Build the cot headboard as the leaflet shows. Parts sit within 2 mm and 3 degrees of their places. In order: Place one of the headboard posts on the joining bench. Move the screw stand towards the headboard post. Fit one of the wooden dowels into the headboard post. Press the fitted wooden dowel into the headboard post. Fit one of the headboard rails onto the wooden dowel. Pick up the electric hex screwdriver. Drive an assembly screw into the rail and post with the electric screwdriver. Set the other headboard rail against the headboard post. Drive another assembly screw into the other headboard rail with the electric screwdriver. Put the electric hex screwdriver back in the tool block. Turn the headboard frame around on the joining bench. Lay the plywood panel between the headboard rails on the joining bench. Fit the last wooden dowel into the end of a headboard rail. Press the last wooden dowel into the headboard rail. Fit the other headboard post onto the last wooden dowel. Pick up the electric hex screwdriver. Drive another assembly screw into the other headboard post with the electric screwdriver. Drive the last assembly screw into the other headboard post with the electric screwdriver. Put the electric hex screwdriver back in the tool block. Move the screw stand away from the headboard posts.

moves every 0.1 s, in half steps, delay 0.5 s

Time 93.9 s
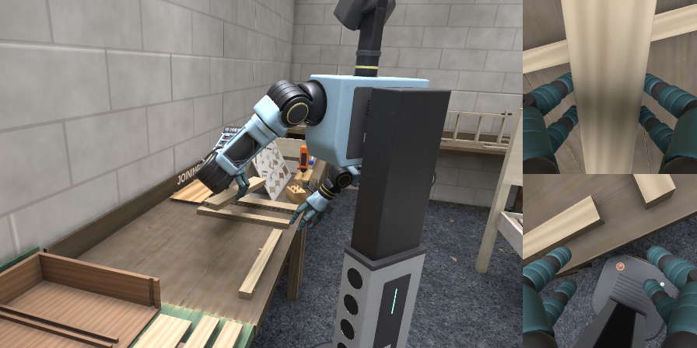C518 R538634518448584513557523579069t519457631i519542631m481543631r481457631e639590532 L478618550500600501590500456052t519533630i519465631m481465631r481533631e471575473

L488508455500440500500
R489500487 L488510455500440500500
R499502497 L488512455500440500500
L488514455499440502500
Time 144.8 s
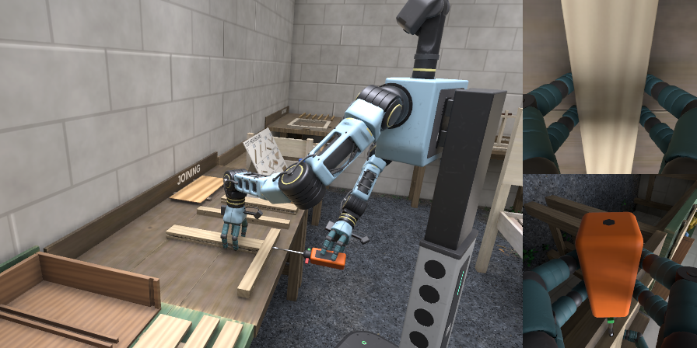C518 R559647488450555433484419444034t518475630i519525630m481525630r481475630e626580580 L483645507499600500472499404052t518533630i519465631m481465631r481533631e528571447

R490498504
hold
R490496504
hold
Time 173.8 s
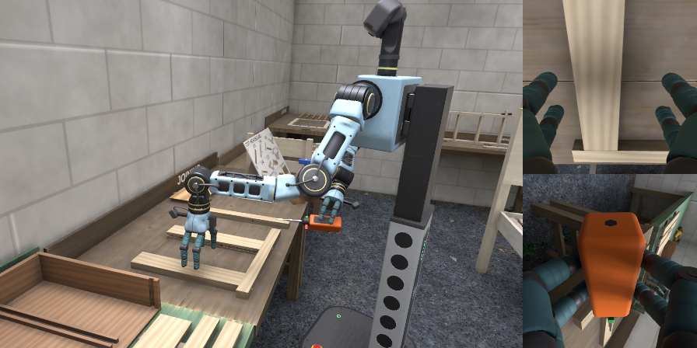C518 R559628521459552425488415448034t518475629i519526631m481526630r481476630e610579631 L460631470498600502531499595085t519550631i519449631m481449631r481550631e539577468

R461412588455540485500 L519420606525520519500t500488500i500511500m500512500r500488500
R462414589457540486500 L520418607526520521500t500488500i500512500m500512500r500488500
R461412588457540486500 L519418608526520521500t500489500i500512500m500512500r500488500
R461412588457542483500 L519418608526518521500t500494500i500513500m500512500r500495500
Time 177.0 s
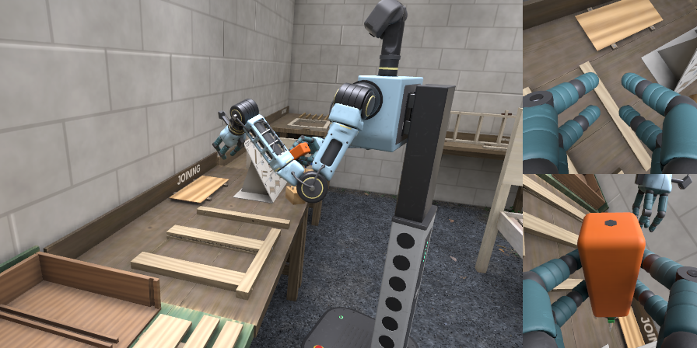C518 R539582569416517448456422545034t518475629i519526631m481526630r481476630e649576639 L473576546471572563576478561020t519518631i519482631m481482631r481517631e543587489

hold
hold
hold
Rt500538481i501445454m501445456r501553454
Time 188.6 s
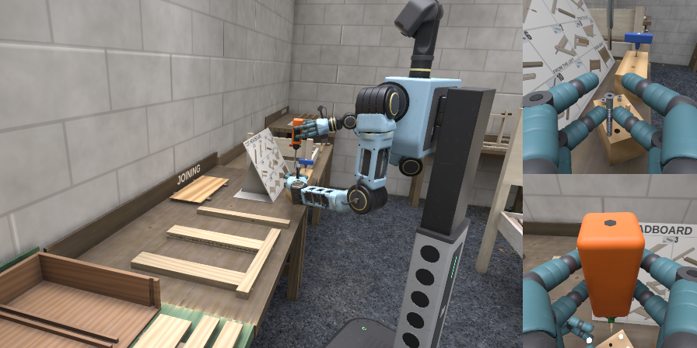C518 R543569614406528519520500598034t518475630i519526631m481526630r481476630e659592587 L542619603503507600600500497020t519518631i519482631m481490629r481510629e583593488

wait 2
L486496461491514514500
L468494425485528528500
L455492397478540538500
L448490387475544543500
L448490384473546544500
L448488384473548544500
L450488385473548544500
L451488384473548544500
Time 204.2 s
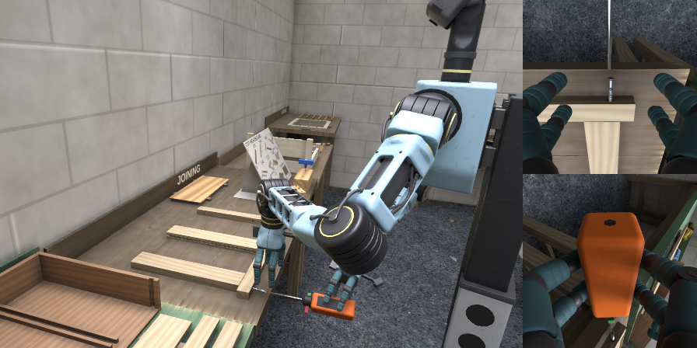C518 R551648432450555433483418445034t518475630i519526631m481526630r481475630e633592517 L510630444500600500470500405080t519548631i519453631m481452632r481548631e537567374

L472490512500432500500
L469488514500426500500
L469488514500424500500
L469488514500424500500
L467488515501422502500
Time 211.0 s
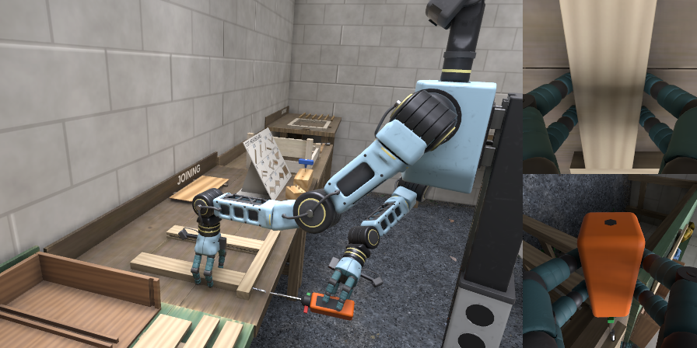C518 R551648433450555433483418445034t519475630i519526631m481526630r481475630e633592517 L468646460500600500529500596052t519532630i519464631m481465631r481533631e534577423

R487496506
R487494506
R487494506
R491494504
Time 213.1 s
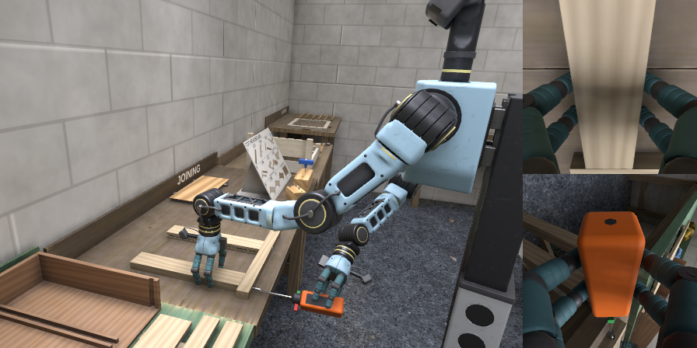C518 R544647434452556432484418445034t519475630i519526631m481526630r481475630e626590518 L468646460500600500530500596052t519532630i519464631m481465631r481533631e534577423

R487494506
hold
R487496506 L515502497
hold
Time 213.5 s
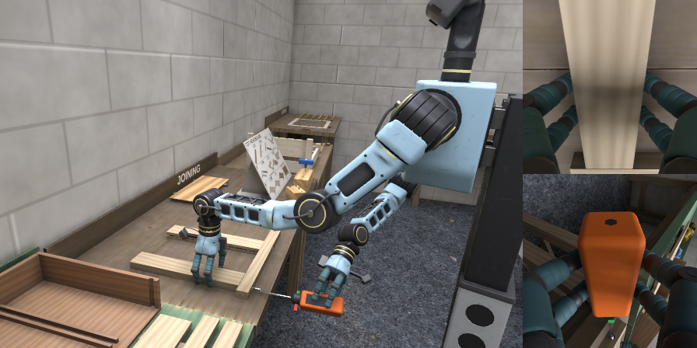C518 R544647434452556432484418444034t519476629i519526631m481526630r481476630e625590518 L468646460499600500530500595052t519532630i519464631m481465631r481533631e534577423

hold
R487494506
hold
hold
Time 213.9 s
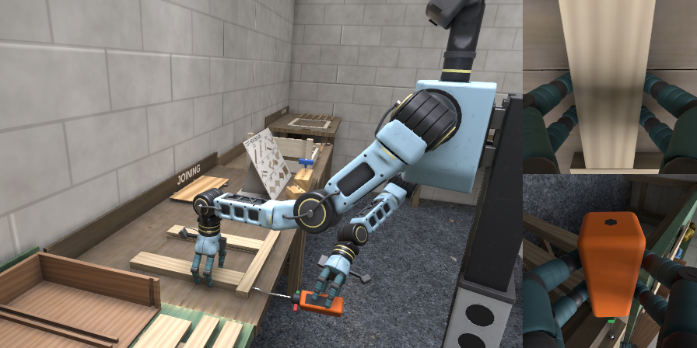C518 R544647434452556432484418444034t519476629i519526631m481526630r481476630e625590518 L468646460499600500530500595052t519532630i519464631m481465631r481533631e534577423

R496494505 L512502497
R502494503 L511500498
R507494500 L509498499
R509496499 L504496499
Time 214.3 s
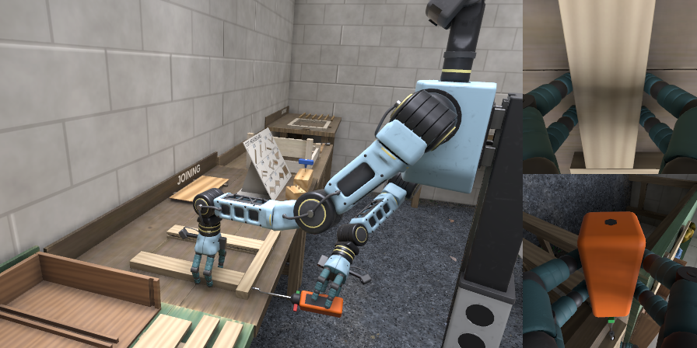C518 R544648434452556432484418444034t519476629i519526631m481526630r481476630e625590518 L468646460499600500530500595052t519532630i519464631m481465631r481533631e534577423

hold
hold
R503498501
R500498500
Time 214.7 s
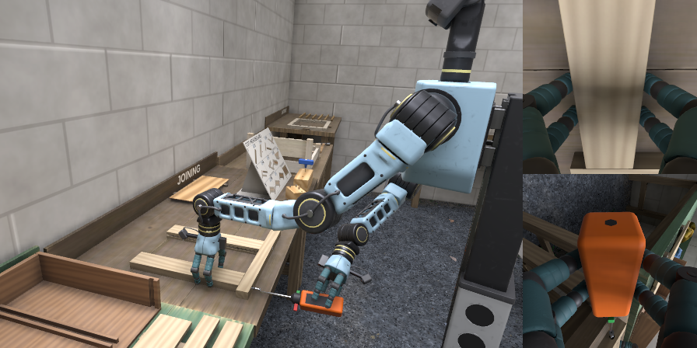C518 R544647434452556432484418444034t519476629i519526631m481526630r481476630e626590518 L468646460500600500530500595052t519532630i519464631m481465631r481533631e534577423

R500496500
hold
R501496502
R502496503
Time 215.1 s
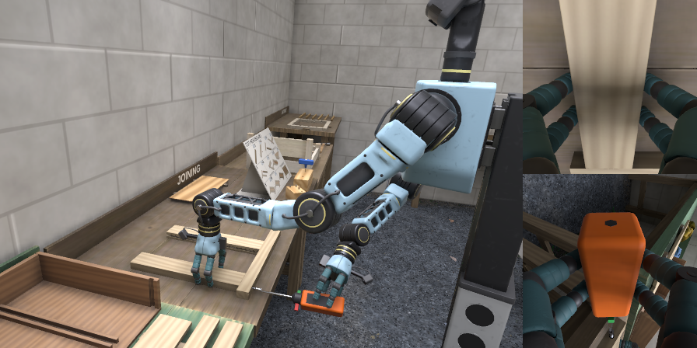C518 R545647434451555433484418445034t518476629i519526631m481526630r481476630e627590518 L468646460500600500529500596052t519532630i519464631m481465631r481533631e534577423

hold
R501498504
L504496502
R499500503
R500500500
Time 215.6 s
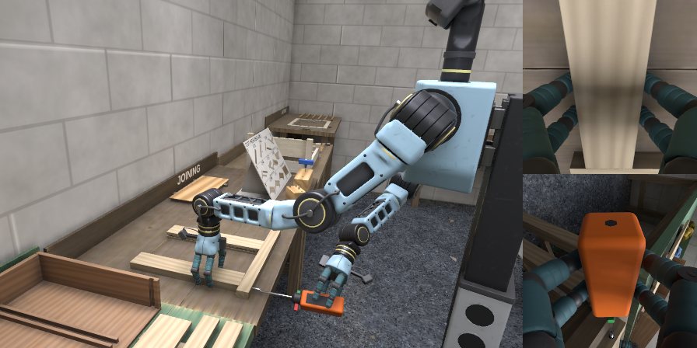C518 R544647434451555433484418445034t518476629i519526631m481526630r481475630e626590518 L468646460500600500529500596052t519532630i519464631m481465631r481533631e534577424

L506496501
R499498498
R499496498 L506496498
R500494500
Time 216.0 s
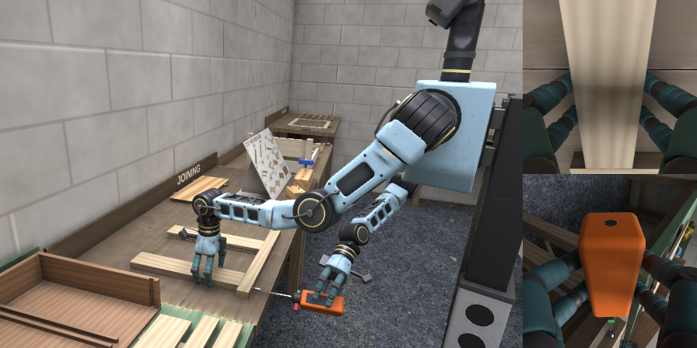C518 R544647435451555432484418445034t518476629i519526631m481526630r481476630e626590518 L468646460500600500529500596052t519532630i519464631m481465631r481533631e534577424

R499494503 L505498497
L506498498
L509498499
R498498504 L509500499
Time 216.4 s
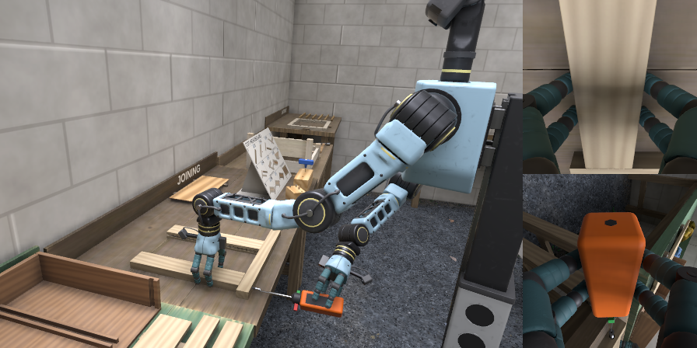C518 R544647434451555433484418445034t518476629i519526631m481526630r481476630e626590518 L468646460500600500529500596052t519532630i519464631m481465631r481533631e534577424

R495498503 L511500498
R492498506 L512502497
R491496504 L513502498
R489496505
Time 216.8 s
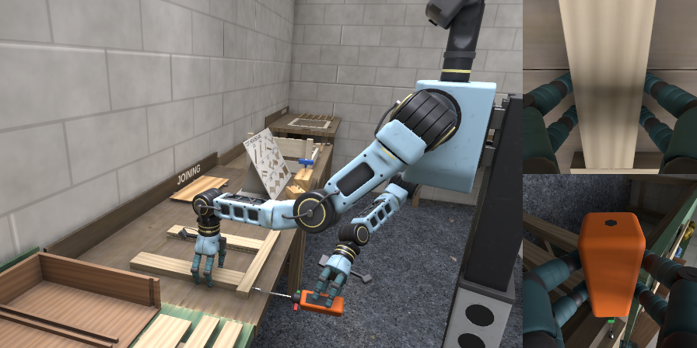C518 R544647434451555432484418445034t518476629i519526631m481526630r481476630e626590518 L468646460500600500529500596052t519532630i519464631m481465631r481533631e534577423

hold
hold
R487494506
hold
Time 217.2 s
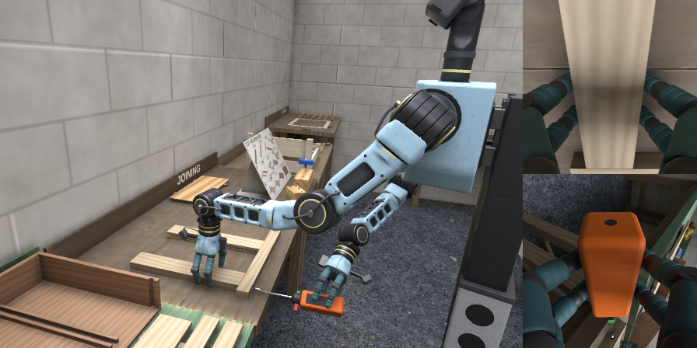C518 R544647434452556432484418445034t519476629i519526631m481526630r481476630e626590518 L468646460500600500529500596052t519532630i519464631m481465631r481533631e534577423

hold
R487494506
hold
hold
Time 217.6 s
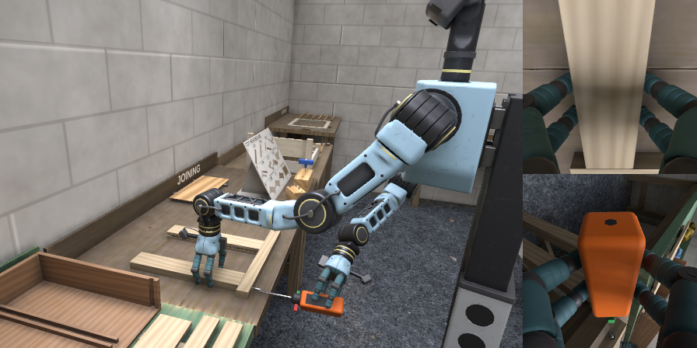C518 R544648434452556432484418444034t519476629i519526631m481526630r481476630e625590518 L468646460500600500530500595052t519532630i519464631m481465631r481533631e534577423

R495494503 L512500497
R501494502 L511500498
R507496500 L506498498
R509496499 L504496499
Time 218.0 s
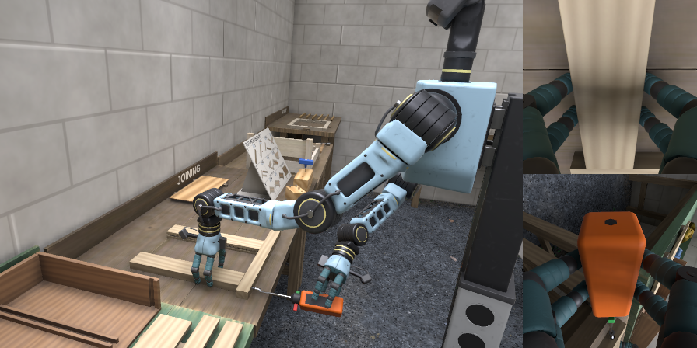C518 R544647434452556432484418444034t519476629i519526631m481526630r481476630e625590518 L468646460499600500530500595052t519532630i519464631m481465631r481533631e534577423

hold
hold
R503498498
R501498497
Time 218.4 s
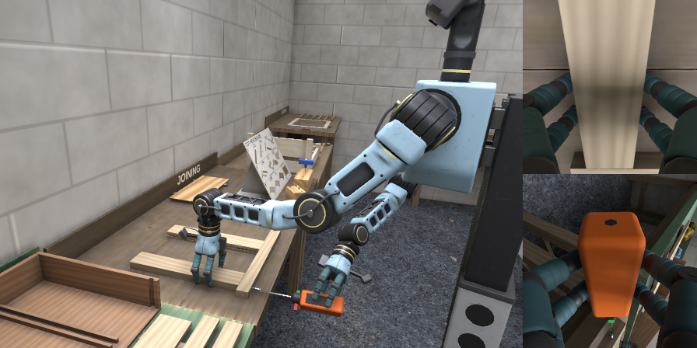C518 R544647434451555432484418445034t519476629i519526631m481526630r481476630e626590518 L468646460500600500530500595052t519532630i519464631m481465631r481533631e534577424

R500496500 L502496499
R501494502
R502494503 L503496498
R503496505
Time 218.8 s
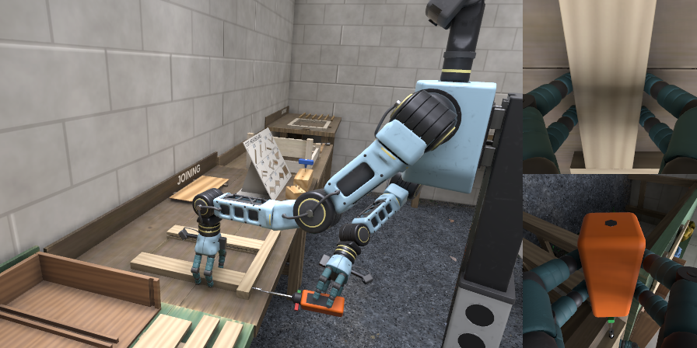C518 R545647434451555433484418445034t518476629i519526631m481526630r481476630e627590518 L468646460500600500529500596052t519532630i519464631m481465631r481533631e534577424

R502498506
R501500504 L504496502
L505496504
R500502500
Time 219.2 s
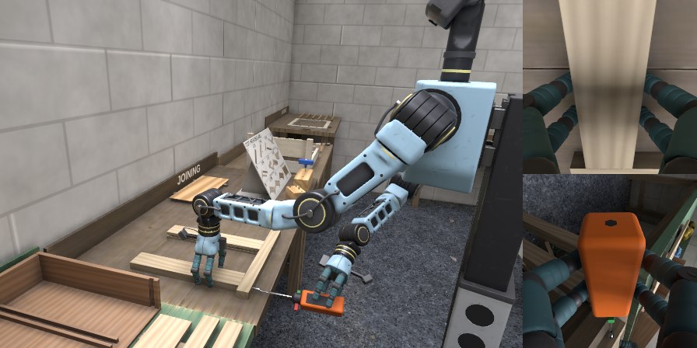C518 R544647434451555433484418445034t518476629i519526631m481526630r481475630e626590518 L468646460500600500529500596052t519532630i519464631m481465631r481533631e534577424

L505496504
R499500498
R499496498
R499494498 L503496498
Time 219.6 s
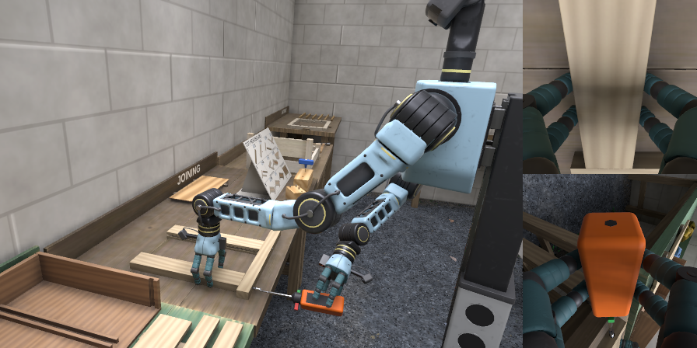C518 R545647435451555432484418445034t518476629i519526631m481526630r481476630e626590519 L468646460500600500529500596052t519532630i519464631m481465631r481533631e534577424

hold
R501492502 L504496495
hold
R501494504
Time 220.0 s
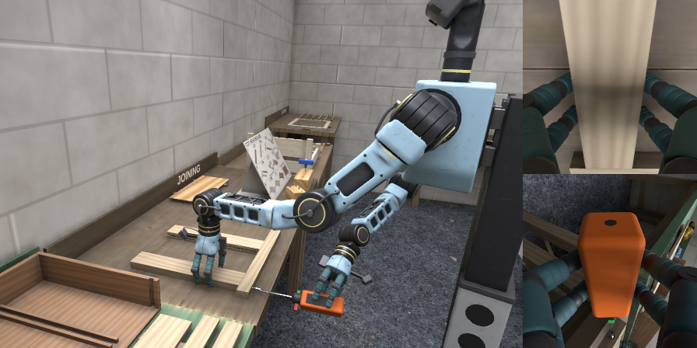C518 R544648434451555432484418445034t518476629i519526631m481526630r481476630e626590518 L468646460500600500529500596052t519532630i519464631m481465631r481533631e534577424

R502498506
R502500506 L506496501
R501502504 L505498504
R498502501 L506498505
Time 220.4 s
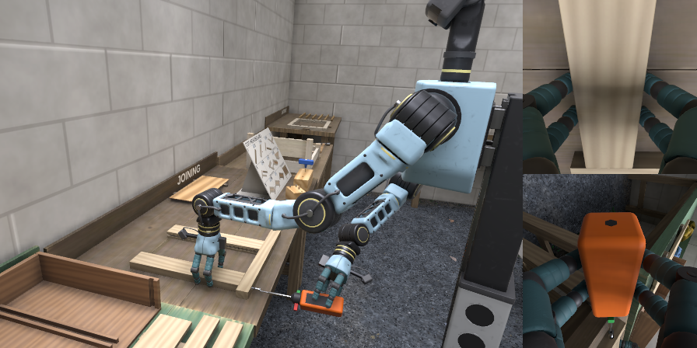C518 R544647434451555433484418445034t518476629i519526631m481526630r481475630e626590518 L468646460500600500529500596052t519532630i519464631m481465631r481533631e534577423

hold
R499498498
L507498500
R498494501 L508498497
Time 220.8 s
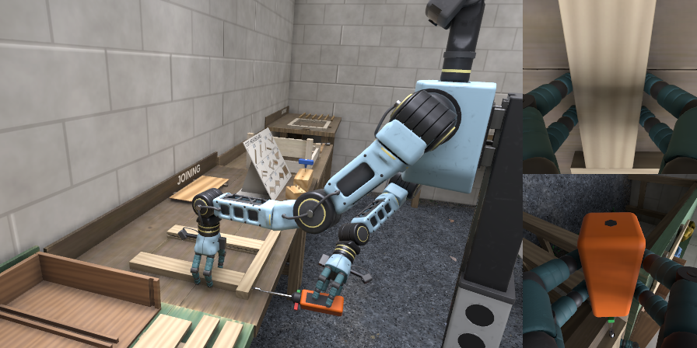C518 R544647435451555432484418445034t518476629i519526631m481526630r481476630e626590519 L468646460500600500529500596052t519532630i519464631m481465631r481533631e534577423

R497494502 L509500496
R495494503 L511500495
R493496505 L512502497
R491496504 L512502497
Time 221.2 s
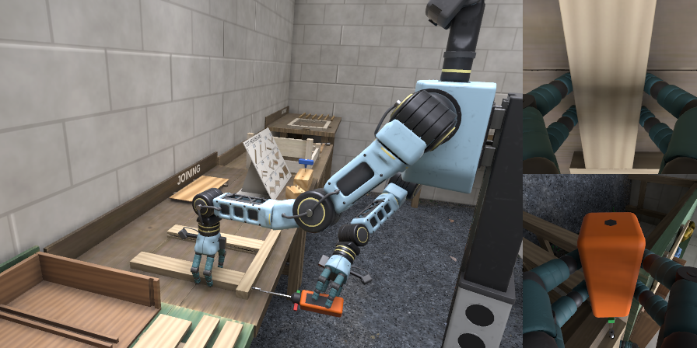C518 R544648434451555433484418445034t518476629i519526631m481526630r481476630e626590518 L468646461500600500529500596052t519532630i519464631m481465631r481533631e534577424

R489496505 L513502498
hold
hold
R489494505
